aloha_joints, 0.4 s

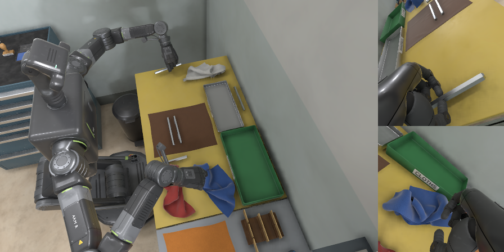R joints 97 80 -82 128 -113 72 -130, 441 -319 131, -1 0 -100, 100 0 -1, 9, tips 17 30 107, 18 64 108, 7 43 74, -10 40 66, -21 39 59. L joints 56 65 -44 82 108 -85 -74, 467 379 25, -1 0 -100, -12 99 0, 1, tips 18 -34 106, 19 -57 108, 6 -45 64, -11 -43 56, -22 -42 51. Torso joints 214. Base. Camera 407 -621 1037, 7 51 -86, 97 -23 -6
[0.974, 1.131, -0.764, 1.425, 1.886, -1.481, -1.284, 0.01, 0.018, -0.034, 0.106, 0.019, -0.057, 0.108, 0.006, -0.045, 0.064, -0.011, -0.043, 0.056, -0.022, -0.042, 0.051, 1.695, 1.403, -1.436, 2.226, -1.965, 1.250, -2.263, 0.10, 0.017, 0.030, 0.107, 0.018, 0.064, 0.108, 0.007, 0.043, 0.074, -0.010, 0.040, 0.066, -0.021, 0.039, 0.059, 0.214, 0.000, 0.000, 0.000]

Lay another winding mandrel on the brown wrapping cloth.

[0.979, 1.167, -0.743, 1.612, 1.863, -1.384, -1.025, 0.00, 0.019, -0.039, 0.104, 0.020, -0.052, 0.105, 0.006, -0.045, 0.064, -0.011, -0.043, 0.056, -0.022, -0.042, 0.052, 1.695, 1.403, -1.436, 2.226, -1.965, 1.250, -2.263, 0.10, 0.017, 0.030, 0.107, 0.018, 0.064, 0.108, 0.007, 0.043, 0.073, -0.010, 0.040, 0.065, -0.021, 0.039, 0.059, 0.214, 0.000, 0.000, 0.000]
